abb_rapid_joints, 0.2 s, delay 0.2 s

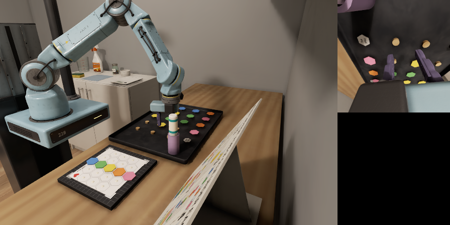R joints -45 51 -37 103 33 49 42, 550 176 843, 1 0 -100, -96 -29 -1, 43. Torso joints 517. Base. Camera 883 -437 1184, -45 80 -39, 88 48 -2
MoveAbsJ [-44.7,51.3,-37.3,102.8,32.8,48.6,42.4], vmax, fine, tool0;
g_MoveTo 42.9;
Set_torso [516.8];
Set_base [0.0,0.0,0.0];

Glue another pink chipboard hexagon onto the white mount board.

MoveAbsJ [-44.2,62.5,-41.4,79.9,28.8,64.4,59.9], vmax, fine, tool0;
Set_base [0.0,-0.1,0.0];
